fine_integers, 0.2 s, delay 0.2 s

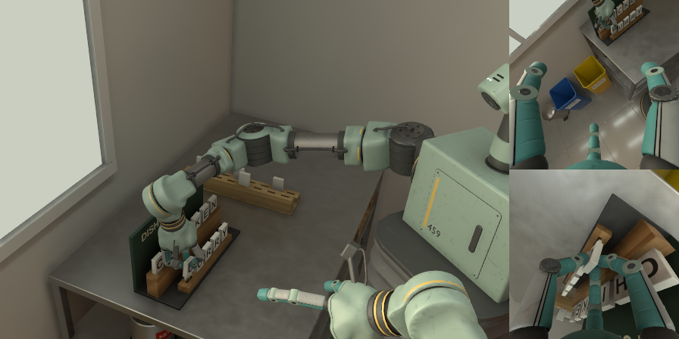R 517 -396 90, -24 -10 -97, 61 -79 -7, 10, tips 0 -18 147, 9 6 145, -7 6 146. L 491 70 363, 30 -70 -64, -90 -44 5, 142, tips 0 82 147, 71 -41 147, -71 -41 147. Base. Camera 840 519 991, -40 -74 -54, -89 44 6
51707,-39623,8963,29312,10124,-4053,1000,0,-1804,14690,945,640,14492,-730,616,14613,49065,6992,36306,21151,-12922,9421,14210,0,8201,14657,7110,-4103,14653,-7109,-4105,14653,0,0,0

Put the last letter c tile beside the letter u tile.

51564,-39658,7938,29439,10079,-3889,0,0,-1248,14471,721,361,14300,-386,178,14390,49068,6977,36310,21144,-12920,9433,14210,0,8202,14656,7111,-4104,14652,-7110,-4106,14652,-7,4,-1
